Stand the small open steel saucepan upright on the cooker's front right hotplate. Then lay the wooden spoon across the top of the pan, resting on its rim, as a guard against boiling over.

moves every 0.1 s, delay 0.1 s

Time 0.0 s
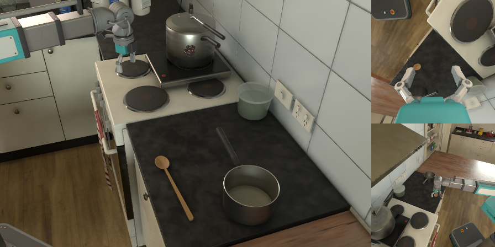C539 R451666537500600500545500589070e429617524

hold
R500502500
R500507500e500507500
R500514500e500515500
R500521500e500519500
R500527500e500522500
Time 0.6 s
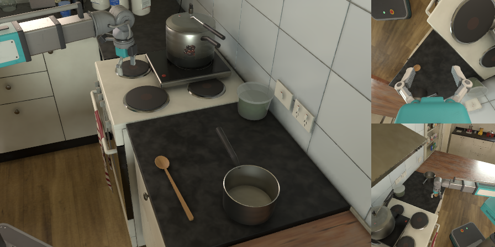C539 R451670537500600500545500589070e429620524

R500529500e500523500
R500529500e500522500
R500529500e500522500
R500529500e500522500
R500528500e500522500
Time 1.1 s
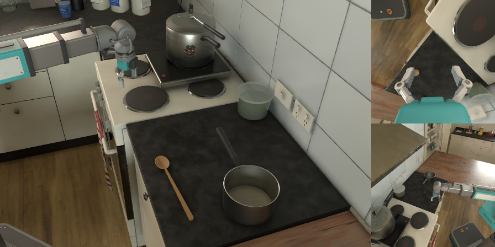C539 R451683537500600500545500589070e429633524

R500529500e500522500
R500528500e500522500
R500526500e500522500
R500521500e500521500
R500512500e500513500
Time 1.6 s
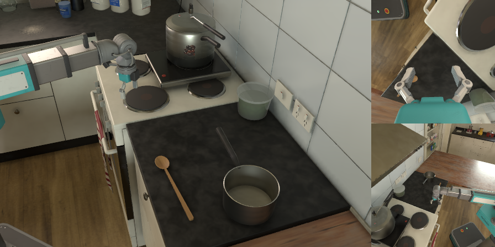C539 R451695537500600500545500589070e429645524

hold
hold
R505499494500502500479
R511500486500504500500
R522500474501508500500
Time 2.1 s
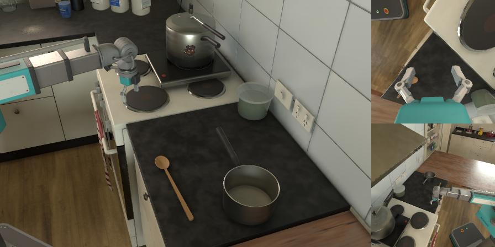C539 R453697535500600500547500588068e430648524

R530500464501511500500
R535500459500513499500
R535500459500513499500
R535500459500513499500
R536500458500513499500
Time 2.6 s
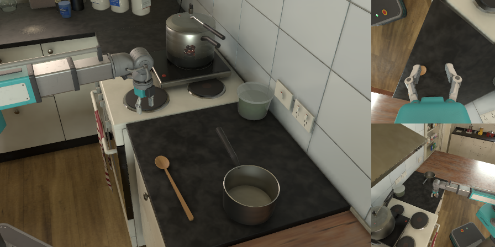C539 R469697516501600501564498577049e443648508

R536500458500513499500
R536500458500513499500
R535500458500513499500
R535500459500513499500
R536500459500513499500
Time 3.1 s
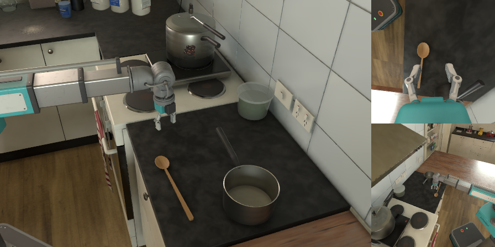C539 R489697493502600502581497559049e460648489

R536500458500513499500
R535500458500513499500
R535500458500513499500
R536500457500513499500
R536500457500513499500
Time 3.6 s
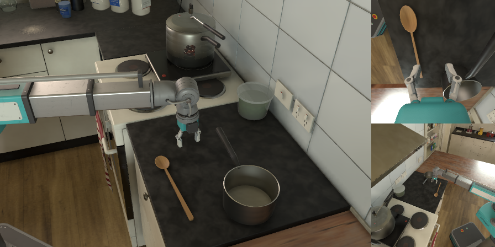C539 R508697470504600502593496537049e478648470

R536500457500513499500
R535500458500513499500
R536500457500513499500
R534500458500512499500
R526500468500509499500
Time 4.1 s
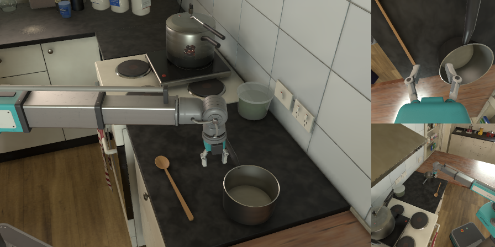C539 R527697447506600501599494514049e497648450

R516500481499506499500
R507500492499503500500
hold
hold
hold
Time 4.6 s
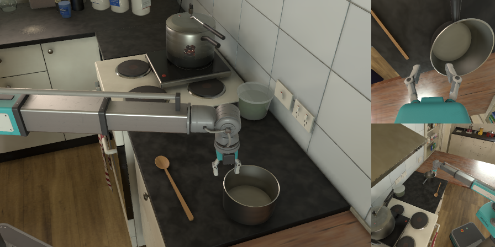C539 R533697439506600500600494506049e505648441

hold
hold
R500501500
R500507500e499508500
R500516500e499516500
R500524500e499521500
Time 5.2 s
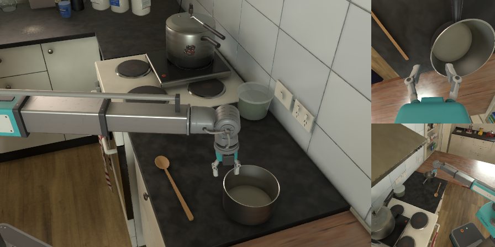C539 R533699439506600500600494506049e505650441

R500528500e500523500
R499529500e500523500
R500528500e500522500
R500528500e500522500
R500525500e499522500
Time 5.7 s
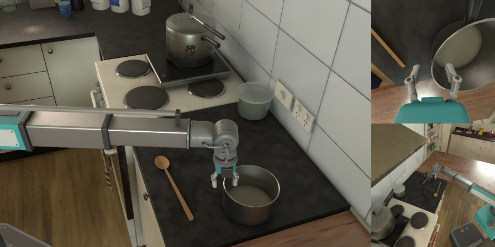C539 R533712439506600500600494506049e505662441

R500518500e499518500
hold
hold
R499498500
hold
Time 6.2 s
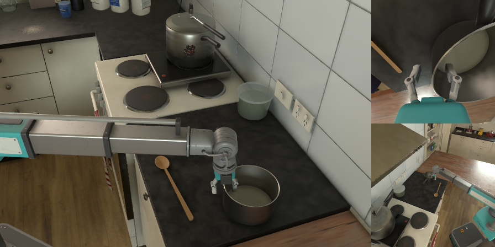C539 R533718439506600500600494506049e505669441

hold
R500500496500500500460
R500500492500500500460
R500500493500500500460
R500500498500500500460
R500499500500500500462
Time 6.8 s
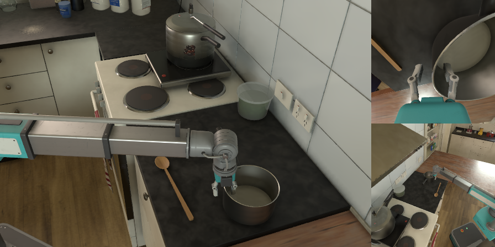C539 R533718437506600500600494506038e505669439

hold
R500500500
hold
hold
hold
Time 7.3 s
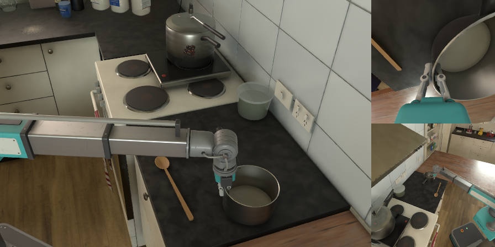C539 R533718437506600500600494506004e505669439

hold
hold
R501495499e500495499
R501487499e500487499
R500478500e499480500
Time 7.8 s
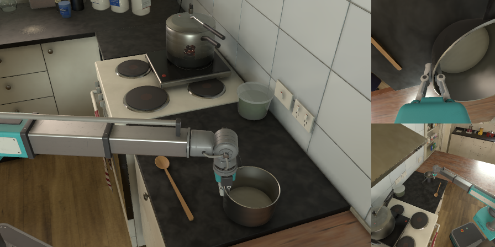C539 R533717437505600500600495506003e505668439

R499472501e497477500
R499467501501500498500e495477499
R499468500e496478499
R499469500501500498500e497478499
R500470500e498478499
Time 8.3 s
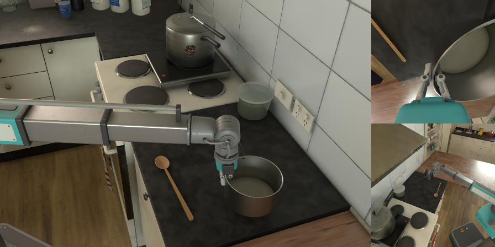C539 R533704437506600500600494506003e505656440

R500476500e499478499
R499485500
R499495500501500498500
hold
hold
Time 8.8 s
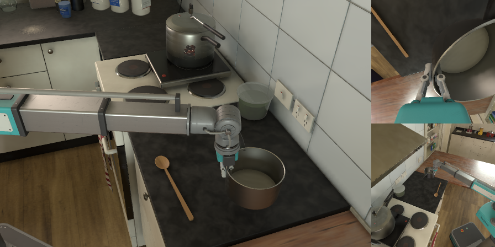C539 R533697437506600500600494506003e505648439

hold
R495499507
R489499515501499498500
R480499530500498498500
R472499542500497499500
R468499547501496499500
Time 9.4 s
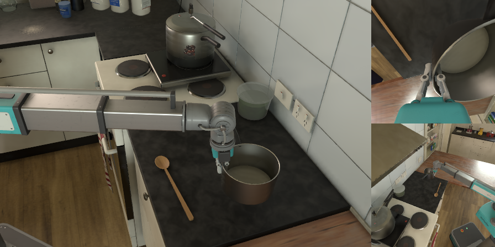C539 R529697443507600500600493507003e500648445

R468499546502496499500
R468499547501497498500
R468499547501497498500
R468499547501496499500
R468500546501496499500
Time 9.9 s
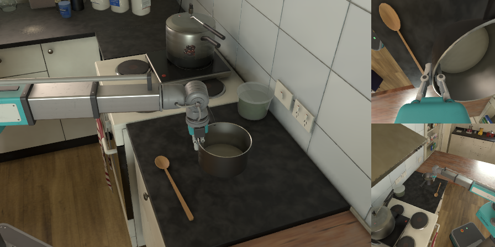C539 R512697469507600500599493514003e483648467

R469500547501497499500
R469499547501497499500
R468499547502497499500
R468499547502496499500
R468499547501496499500
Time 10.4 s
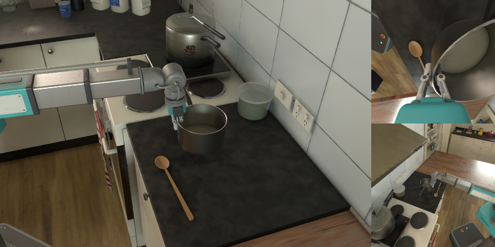C539 R496697494506600501598494520003e467648489

R468499547501497499500
R468499547501497498500
R469499547501496498500
R469499547502496499500
R468499547502497499500
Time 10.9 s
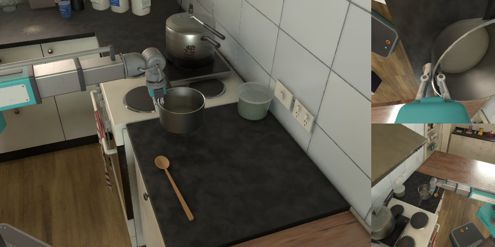C539 R479697520507600500596493527003e451648510

R468499546501497499500
R469499546501496499500
R469499546502496499500
R469499546502497499500
R469499546501497499500
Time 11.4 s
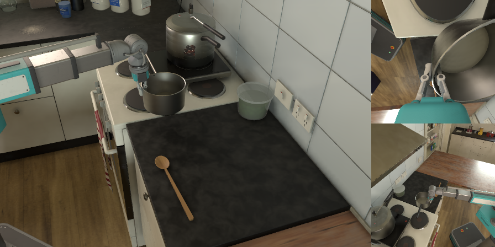C539 R462697545507600501594493533003e436648532

R469499547501497499500
R469500546502497499500
R470499544502497499500
R478499533502497499500
R486499521
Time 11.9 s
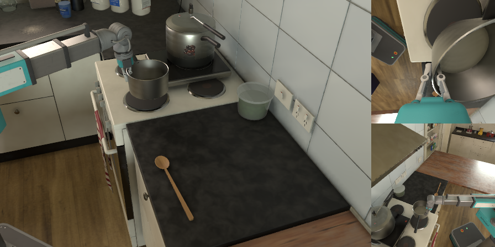C539 R445697570507600502592493538003e422648553

R494500509
R498500502501500499500
R500499500
hold
hold
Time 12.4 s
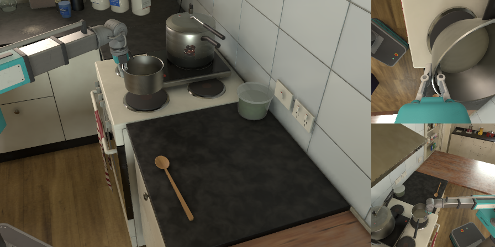C539 R441697576506600502592493540003e419648558

hold
R500502499e501504499
R500508499e501510499
R500516500e501516500
R500523500e501521500
R500528500e501523500
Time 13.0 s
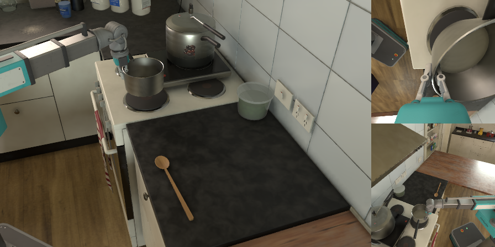C539 R441700576506600502592493540003e419652558

R500527500e501523500
R499526500502500499500e501522500
R499524500e500522499
R500517499e500520500
R500508499e500510500
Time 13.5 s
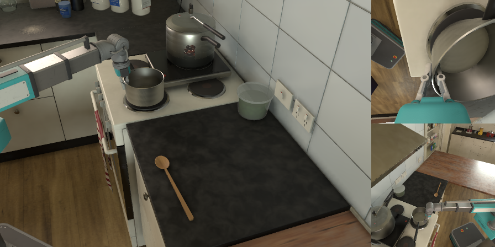C539 R441713576506600502592494540003e420664557

Re501503501
hold
hold
R500499500501500499500
hold
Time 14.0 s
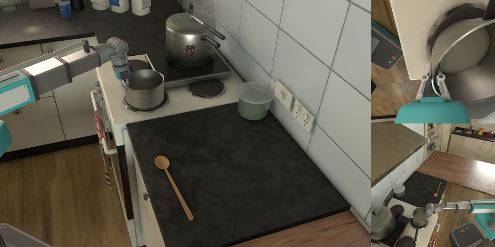C539 R441715576507600503591492540003e419666557

hold
hold
R500500500500500500533
hold
hold
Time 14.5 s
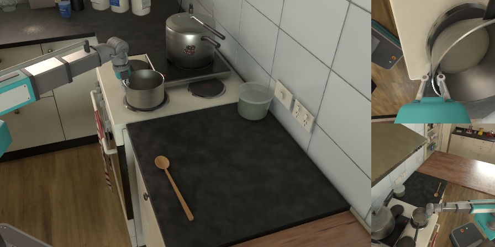C539 R441715576506600503592493540004e419666557

hold
hold
hold
hold
hold
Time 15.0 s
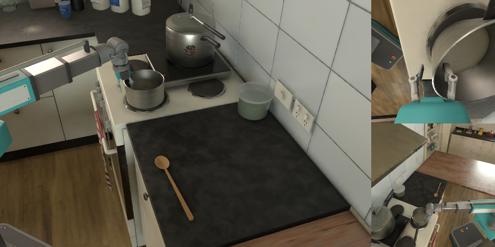C539 R441715576507600503591492540039e419666557

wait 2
R500498500
R500492500e500492500
R500484500e500484500
R500476500e500479500
R500473500e499478499
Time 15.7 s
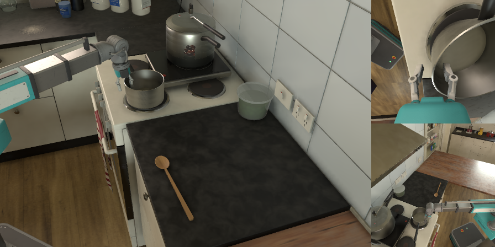C539 R441712576507600503591492540039e419663557

R500472500e499477499
R500475500e500478499
R500482500e500482500
hold
R500499500
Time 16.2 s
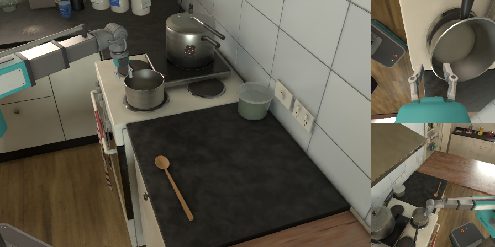C539 R441700576507600503591492540039e419651557

hold
hold
R503500492
R508500483
R515500468
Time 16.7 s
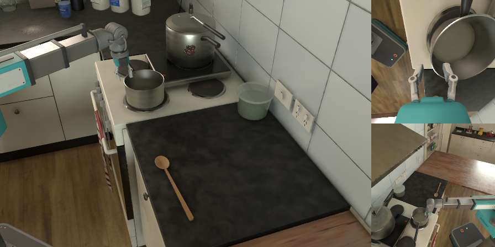C539 R442699574507600503591492540039e420651556

R520500456
R522500449500500501500
R523500448
R523500449499500501500
R523500449
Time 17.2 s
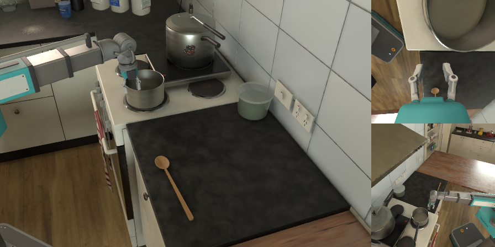C539 R453699550506600503592493540039e428651536

R523500449
R523500450499501500500
R523500450
R524500449499500501500
R524500448
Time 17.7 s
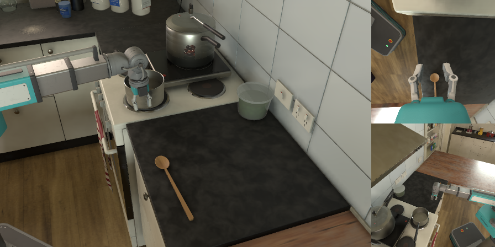C539 R465700522505600502592495539039e439651513

R523500449
R523500449
R523500449499501501500
R523500449
R523500450
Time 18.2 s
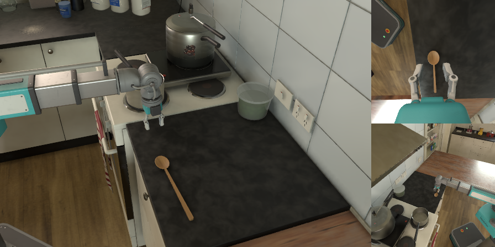C539 R478700494503600502592497539039e450651490

R523500449
R523500449499500500500
R524500450499500501500
R523500452
R517500463
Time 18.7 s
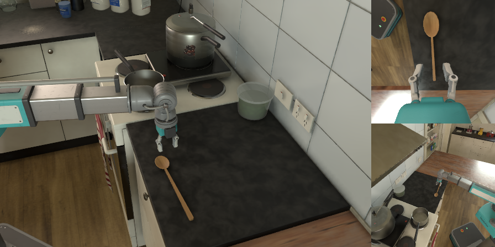C539 R490700467502600502592498539039e462651467

R509500477
R504499490
hold
hold
hold
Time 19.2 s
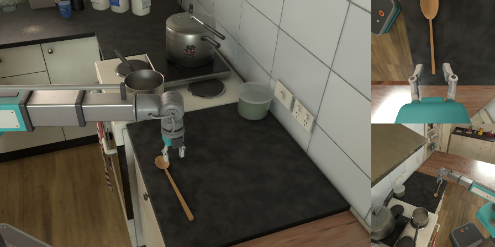C539 R494700458502600501592498539039e468651457

R500502500
R500507500e500508501
R500515500e500515501
R500523501e500520501
R500528501e500523501
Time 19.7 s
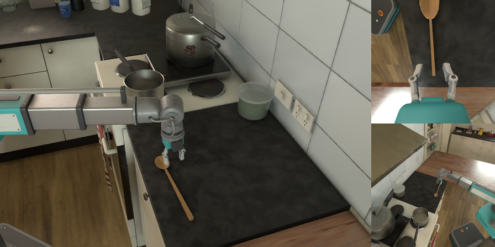C539 R494704458502600501592498539039e468654457

R500529500e500523500
R500529500e500522500
R500528500e500522500
R500529500e500522500
R499527500e500522500
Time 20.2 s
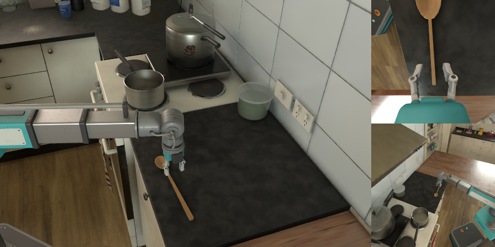C539 R494717458502600501592498539039e468667458

R500521500e500521500
R500512500e500512500
hold
hold
hold
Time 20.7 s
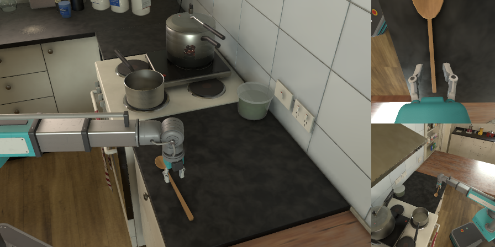C539 R494724458502600501592498539039e468675457

hold
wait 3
R500502500
R500509500e500509500
R500516500e500517500
R500520500e500520500
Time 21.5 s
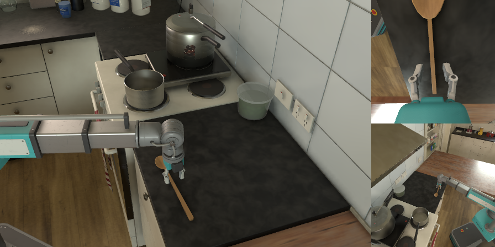C539 R494726458502600501592498539039e468676457

R500517500e500517500
R500509500e500510500
hold
hold
hold
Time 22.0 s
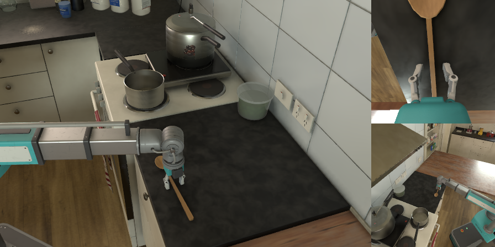C539 R494732458502600501592498539039e468683457

hold
R499500500500500500461
hold
R499500499
hold
hold
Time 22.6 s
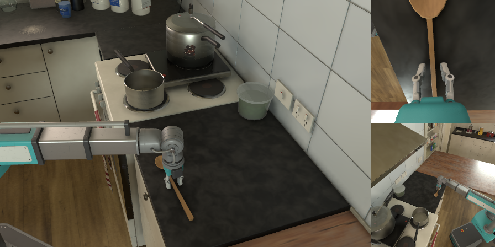C539 R494732458502600501592498539025e467683457

hold
hold
hold
R500498501
R500493501e500494501
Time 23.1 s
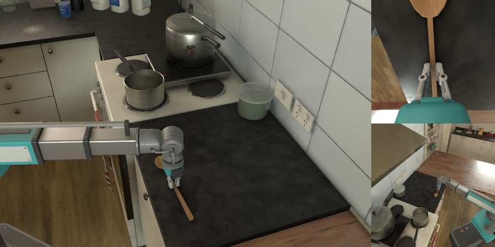C539 R494732458502600501592498539009e467683457

R500486500e500487500
R500479499e500481500
R500474500e500478500
R500470500e500477500
R499471500e500478500
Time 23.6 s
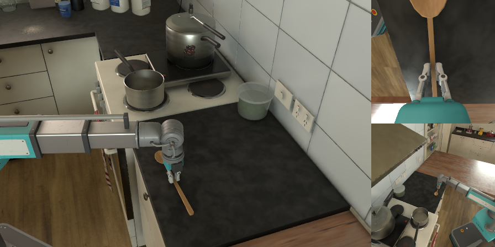C539 R494724458502600501592498539009e467675457

R499471500e500478500
R500470500e500478500
R500471500e501478500
R500471500e501478500
R500470500e501478500
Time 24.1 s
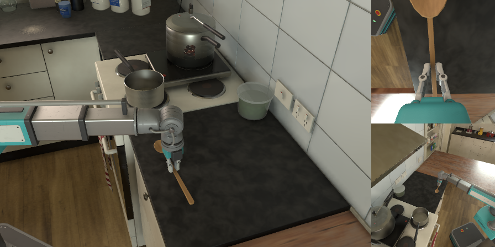C539 R494711458502600501592498539009e467662457

R500471500e501478500
R500475500e501478500
R500482500e501483501
hold
hold
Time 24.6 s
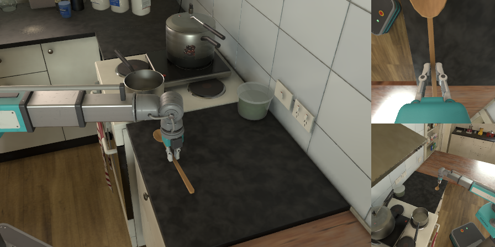C539 R494699458502600501592498539009e467651457

R500501501
R498500508500502500500
R495500518500504500500
R491500534500507500500
R488500547500509500500
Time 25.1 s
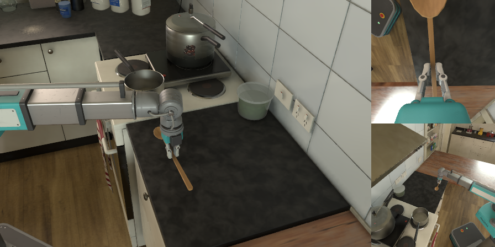C539 R493699462502600501593498536009e467650461

R486500555500510500500
R486500556501511501500
R486500555501511501500
R487500555501511500500
R487500556501511500500
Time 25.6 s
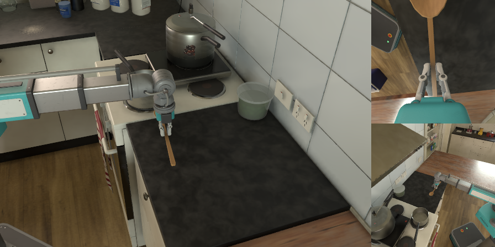C539 R486699490501600501598499518009e460650485

R486500555501510500500
R486500555500511500500
R486500556500511500500
R487500555501511501500
R487500555501510501500
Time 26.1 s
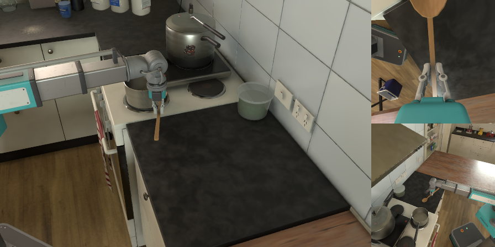C539 R479699520502600500600498497009e454650511

R487500556501510500500
R487500555501511500500
R487500555501511500500
R486500555500511500500
R486500555500511500500
